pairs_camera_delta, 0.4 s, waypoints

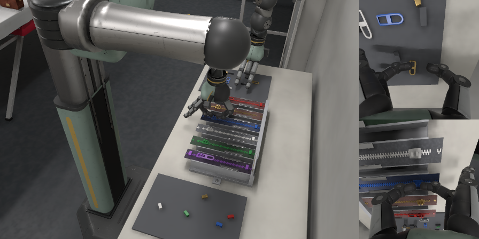R 116 -9 1060, 2 74 67, -95 -20 25, 6, tips 0 -15 129, 23 91 138, 0 9 131, -23 91 139. L 292 -185 1296, -2 76 65, 47 -56 68, 27, tips 0 23 129, 23 -103 129, 0 -21 131, -23 -100 131. Base. Camera 761, 0 -74 -67

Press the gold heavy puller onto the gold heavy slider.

R: position x=+0 y=+0 z=+0 grip=-6 thumb thumb_x=+0 thumb_y=+2 thumb_z=-1 index index_x=+0 index_y=+5 index_z=-4 middle middle_x=+0 middle_y=-3 middle_z=-1 ring ring_x=+0 ring_y=+4 ring_z=-3 | L: position x=+9 y=+13 z=-20 rotation rx=+0.5 ry=+0.3 rz=+0.1 grip=-1 thumb thumb_x=+0 thumb_y=+0 thumb_z=+0 index index_x=+0 index_y=-1 index_z=+0 middle middle_x=+0 middle_y=+0 middle_z=+0 ring ring_x=+0 ring_y=-3 ring_z=-3 | base forward=+1 left=+0 turn_left=+0.0
